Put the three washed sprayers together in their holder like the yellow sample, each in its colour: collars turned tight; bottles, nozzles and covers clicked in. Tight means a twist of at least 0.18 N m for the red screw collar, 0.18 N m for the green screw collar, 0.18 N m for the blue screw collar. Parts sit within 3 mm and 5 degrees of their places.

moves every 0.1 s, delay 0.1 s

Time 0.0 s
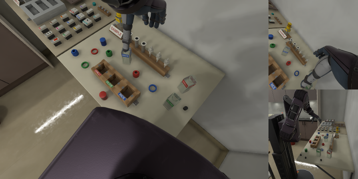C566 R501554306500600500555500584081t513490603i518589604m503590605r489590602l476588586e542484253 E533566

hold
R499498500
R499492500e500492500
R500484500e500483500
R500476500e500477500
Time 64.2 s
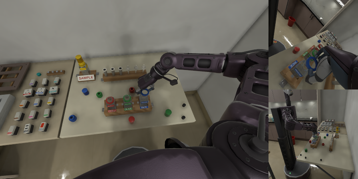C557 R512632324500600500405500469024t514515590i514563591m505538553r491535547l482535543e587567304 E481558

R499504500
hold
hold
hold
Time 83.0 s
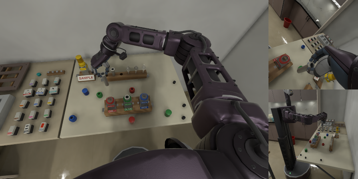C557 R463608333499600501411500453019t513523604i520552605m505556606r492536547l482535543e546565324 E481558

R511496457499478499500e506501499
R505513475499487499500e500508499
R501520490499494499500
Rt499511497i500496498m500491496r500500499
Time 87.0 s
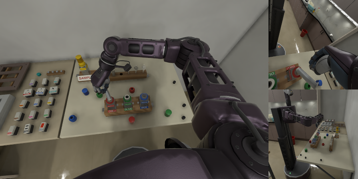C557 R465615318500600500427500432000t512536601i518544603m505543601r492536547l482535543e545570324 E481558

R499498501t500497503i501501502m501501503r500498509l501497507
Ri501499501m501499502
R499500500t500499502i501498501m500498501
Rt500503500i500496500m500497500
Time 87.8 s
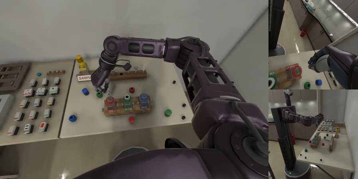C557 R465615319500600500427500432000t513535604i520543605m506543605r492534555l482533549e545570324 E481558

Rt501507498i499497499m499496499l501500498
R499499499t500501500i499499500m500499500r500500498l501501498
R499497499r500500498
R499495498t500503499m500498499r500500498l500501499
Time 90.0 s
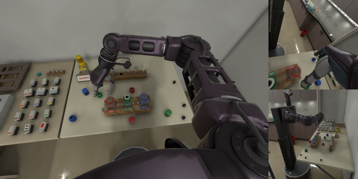C557 R465612319500600500426500433056t513492604i513585605m505536563r492534555l482534549e545569324 E481558

R493510523500519500500t500515501i500488500
R491526531500526500500t500512500i500491500
R491540535500529500500t500511500i500489500
R490547536501530500500t500506500i500495500
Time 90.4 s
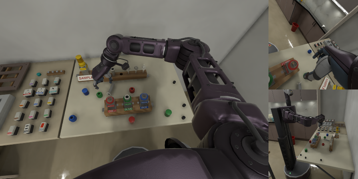C557 R463619329500600499411500455033t513508605i513571606m505536563r492534555l482533550e546571323 E481558

R491549532501530500500t500503500i500496500e493518496
R492553528501531500500t500502500i500497500
R494555522501531500500t500499500i500498500
R495555515501529500500t500505499i500493499m500500499
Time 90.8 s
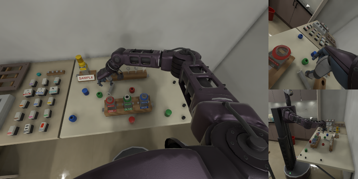C557 R460639342500600499400500495025t513513605i513565606m505536563r492534555l482533550e543579321 E481558

R497550509501524500500t500500499i500499500
R498541503501516500500t500507499i500493499
R499528500501508500500t500499500i500502500
Rm500500501
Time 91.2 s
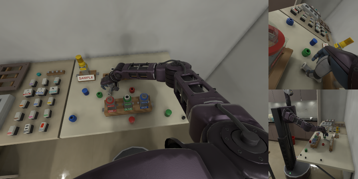C557 R459657346500600500403500524019t513517604i513560605m505536562r492534555l482533550e539589318 E481558

R500503499500501500500
hold
hold
R499507499
R499514499
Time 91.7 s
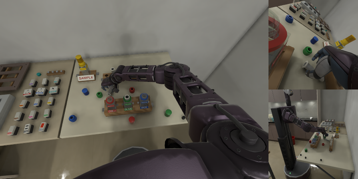C557 R459659346500600500403500525022t513515604i513563605m505536563r492534555l482533550e538591317 E481558

R499515498
R499510499
hold
R499501499
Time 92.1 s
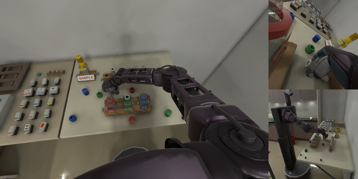C557 R459664346500600500403500525022t513515604i513563605m505536563r492534555l482533550e536593315 E481558

hold
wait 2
Rt500505500i500496500
hold
Ri500496500
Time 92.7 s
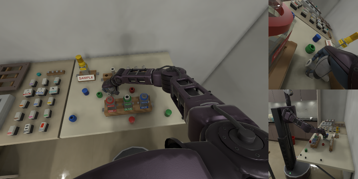C557 R459665346500600500403500525020t513517604i513561605m505536563r492534555l482533550e536593315 E481558

Rt500503500i500496500
Rt500503500i500496500
Ri500496500
Rt500503500i500496500
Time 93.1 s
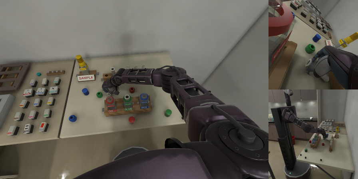C557 R459665346500600500403500525013t513521604i513557605m505536563r492534555l482533550e536593315 E481558

Rt500503500i500496500
Rt500503500i500496500
Rt500503500i500495500
Rt500501500i500497499
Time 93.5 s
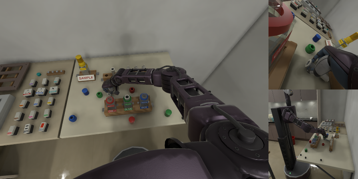C557 R459665346500600500403500525009t513523604i513553606m505536563r492534555l482533550e536593315 E481558

Rt500506498i501493497m500500498r500500499l501500499
Rt501512497i502489496m500500497r500500497l501500498
Rt501513496i502489496
Rt501513496i502489496m500500497l501500498
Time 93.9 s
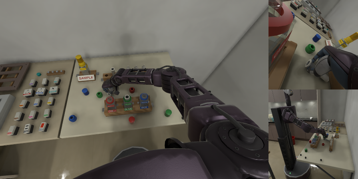C557 R459665346500600500403500525007t513524604i513551605m505536561r492534553l482533548e536593315 E481558

Ri502488496m500500497r500500498l500500498
Rt501512497r500500498
Rm500500497r500500498l500500498
hold
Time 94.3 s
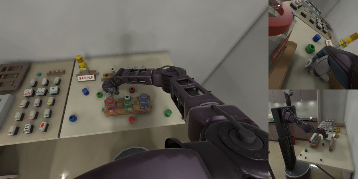C557 R459665346500600500403500525007t513525604i514552605m506536558r492534551l482533546e536593315 E481558

R500497499m500500497r500500498l500501498
R500485499500501500500e507490505
R504471499501502500500e514483509
R518466502501503500500m500501498r499501499l500501499
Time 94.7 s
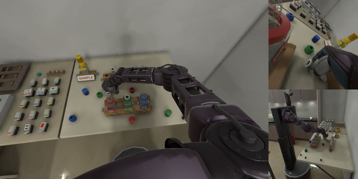C557 R459661346500600500403500526007t513525604i514552605m506536554r492534549l482534544e537592316 E481558

R534470504500504500500
R548482506500505500500
R554491507500506500500r500501499l500501499
R557498507500506500500
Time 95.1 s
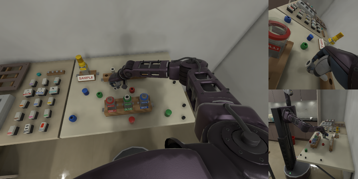C557 R474651348500600501405500532007t513525604i514552605m506537553r491534548l482535543e551585317 E481558

R556500507500506500500
R556500508500506500500e540487487
R556500508500505499500
R556500508500505500500
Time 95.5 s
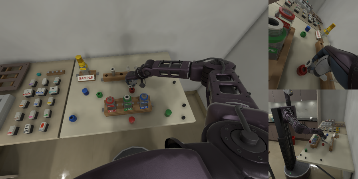C557 R497651351500600501408499540007t513525604i514552605m506537553r492535547l482535543e569582312 E481558

R556501507499506500500
R557501508500506500500
R554502508500505499500
R550511507500505499500
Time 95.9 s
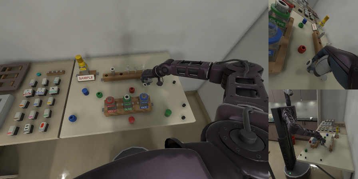C557 R519652354500600500412500547007t513525604i514552605m506537553r492535547l482535543e582577305 E481558

R542519506500505500500
R527526503500504500500
R512526501500503499500
R502517500
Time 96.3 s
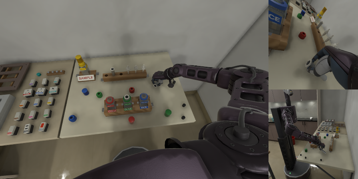C557 R534660356500600500415500552007t513525604i514552605m506537553r492535547l482535543e586579300 E481558

R499507499
hold
hold
hold
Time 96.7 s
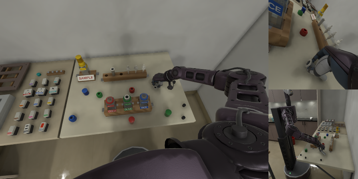C557 R535663356501600500415500553007t513525604i514552605m506537553r492535547l482535543e585581300 E481558

hold
hold
R498499500
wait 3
Rt502513496i501489496r500501499
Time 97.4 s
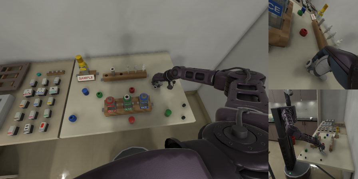C557 R534663357501600500415500553007t513525604i514552605m506537553r492535547l482535543e585581300 E481558

R499501499
R499503499
R499505499
R499505499
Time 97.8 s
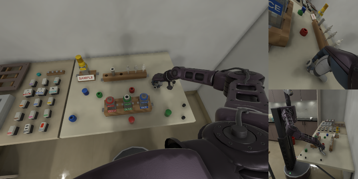C557 R534664357500600500415500553007t514525604i513552605m506537553r492536547l482535543e585582300 E481558

hold
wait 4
Rt500506498i501494498
Rt499500500i500499500
Rt500498500i500502500
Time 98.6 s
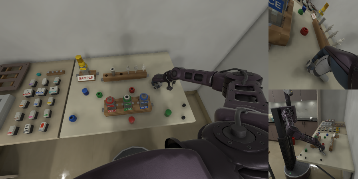C557 R534665357501600500415500553008t514525604i513552605m506537553r492536547l482535543e584583300 E481558

Rt500496500i500504500
Rt500490500i500511500m500500502r500500501l500500501
Rt500489500i500513500m500500505r500498505l501498503
Ri500509500m500500506r500499504l500499503
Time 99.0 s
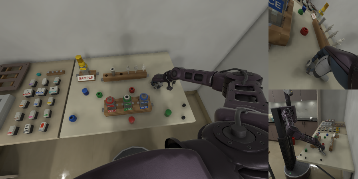C557 R534665357501600500415500553018t513518604i513560605m506537554r492536547l482535543e584583300 E481558

Ri500504500m500500505r500498504l501498505
Rm500500504r500499504
Rt499500500m500499504r500499504l500500502
Rr500501503l500500501
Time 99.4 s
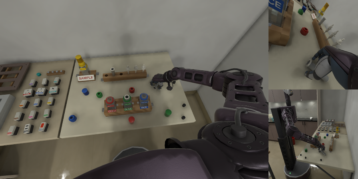C557 R534665357501600500415500553027t513512604i513566605m506537560r492533553l482533548e584583300 E481558

Rr500500501l500500502
Rr500500501l500500501
Rl500500501
hold
R500500500501500500500
R500500499506500496500
R499500498511500493500e503487504
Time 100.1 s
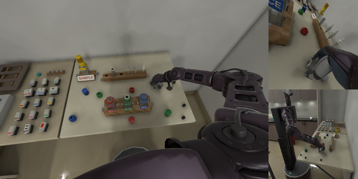C557 R534665357501600500415500553027t512512604i513566605m506536562r492534555l482533550e584583300 E481558

R497499495513500492500
R495499495513499493500
R496499495513500492500
R498499497515500491500
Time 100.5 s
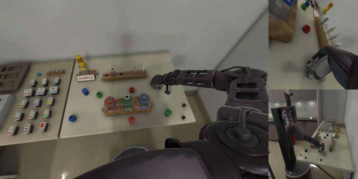C557 R534665356510598516415500552027t512512604i513566605m506536562r492534555l482533550e586580300 E481558

R499500498517500490500
R499500498518500490500
R499500498518500490500
R498500498518500489500
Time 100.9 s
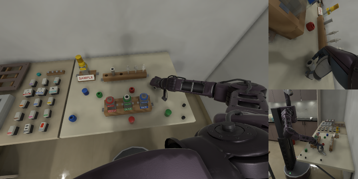C557 R534665356523590536415500553027t512512604i513566605m506536562r492534555l482533550e588589293 E481558

R498501498518500489500
R498501498518500489500
R498501497516500490500
R498500498511500494500
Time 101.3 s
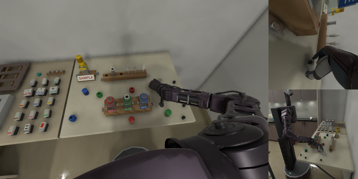C557 R534665356535575556415500553027t512512604i513566605m506536562r492534555l482533550e586597286 E481558

hold
hold
hold
hold
hold
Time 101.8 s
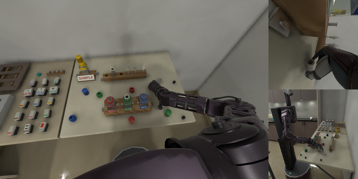C557 R534665356539567563415499553027t512512604i513566605m506536562r492534555l482533550e585600284 E481558

hold
hold
R500500500
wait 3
R499501499t500505500i500495500
R499502499
Rt500505500i500495500
Rt500504500i500496500
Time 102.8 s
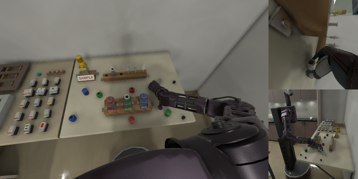C557 R534665356539567563415499553021t512516604i513562605m506536562r492534555l482533550e585601284 E481558

Rt500503500i500496500
Rt500503500i500496500
Rt500503500i500496500
Rt500503500i500496500
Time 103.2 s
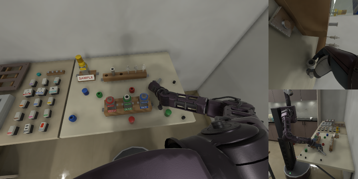C557 R534665356539567563415499553015t513520604i513558605m506536562r492534555l482533550e585601284 E481558

Rt500504500i500496500
Rt500504500i500495500
Rt500504500i500495500
Rt500501500i500497500
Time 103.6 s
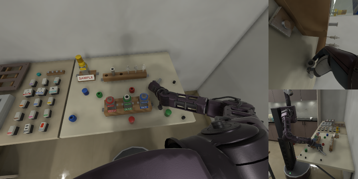C557 R534665356539567563415499553009t513523604i513553606m506536562r492534555l482533550e585601284 E481558

Rt501504499i501495498m500500499
Rt501509498i502491497m500500498r500500498l500500498
Rt501513496i502488495m500500497
Rt501513496r500500497l501500498
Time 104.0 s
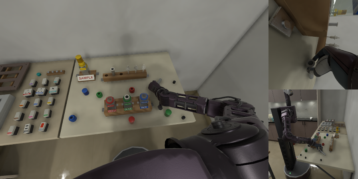C557 R534665356539567563415499553008t513524604i513552605m506536561r492534555l482533549e585601284 E481558

Rt501513496i502488496m500500497l501501498
Rr500500498
Rm500500497r500500498l500500498
Rm500500497r500500498l500500498
